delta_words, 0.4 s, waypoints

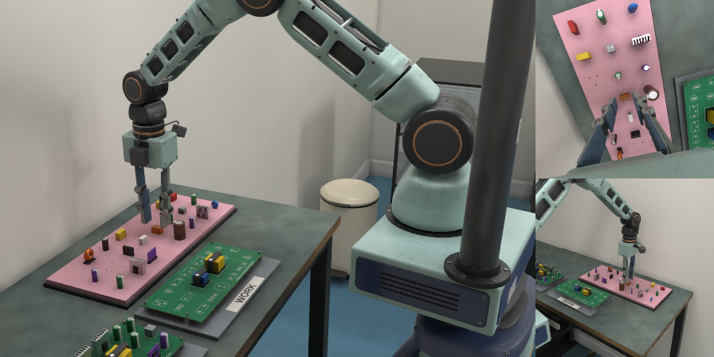R -239 586 1192, 0 100 0, 92 1 -40, 35. Base. Camera 630, 0 39 92, 100 0 0

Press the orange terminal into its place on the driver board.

R right 1 down 12 away 1 tipaway 0
